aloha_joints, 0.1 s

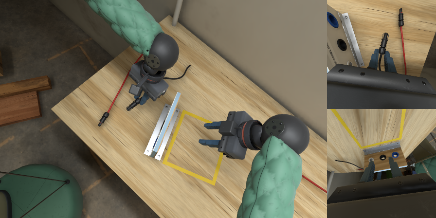R joints 96 18 -86 72 125 -96 94, 831 79 152, -43 31 -85, -58 -82 0, 40. L joints -50 133 47 111 127 -75 -105, 676 249 87, -24 -14 -96, -50 87 0, 17. Torso joints 522. Camera 605 -6 717, 20 30 -93, 96 -24 13
[-0.872, 2.320, 0.824, 1.939, 2.224, -1.301, -1.826, 0.15, 1.675, 0.308, -1.493, 1.259, 2.187, -1.676, 1.643, 0.36, 0.522]

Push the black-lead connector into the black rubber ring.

[-0.781, 2.319, 0.808, 1.974, 2.201, -1.285, -1.663, 0.00, 1.672, 0.310, -1.491, 1.263, 2.185, -1.670, 1.640, 0.36, 0.522]
